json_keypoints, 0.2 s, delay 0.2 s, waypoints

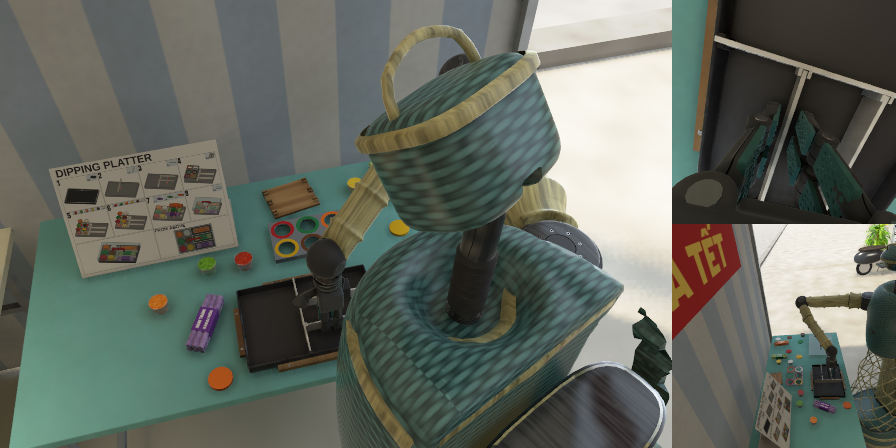R 471 -77 834, 0 0 -100, 92 -39 0, 20. Base. Camera -192 350 2039, 55 -38 -74, -60 -80 -3
{"arm": {"points": [471.2, -77.8, 954.2, 452.5, -69.5, 834.3, 489.3, -85.3, 834.1]}, "base": [0.0, 0.0, 0.000]}

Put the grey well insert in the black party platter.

{"arm": {"points": [481.7, -82.2, 1008.2, 463.9, -74.4, 888.1, 500.8, -89.9, 888.3]}, "base": [0.5, 0.0, 0.000]}
